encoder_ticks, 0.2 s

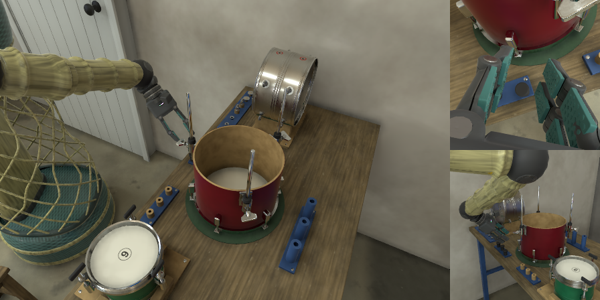R joints 83 40 64 106 32 80 -29, 784 -238 901, 57 -39 -72, -79 -49 -36, 38. Torso joints 820. Base. Camera 904 -971 1556, 2 71 -70, 100 0 2
2993,2508,2771,3259,2415,2957,1719,38,820,0,0,2048

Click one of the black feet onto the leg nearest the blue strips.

3020,2504,2783,3192,2617,2861,1488,38,819,0,0,2048
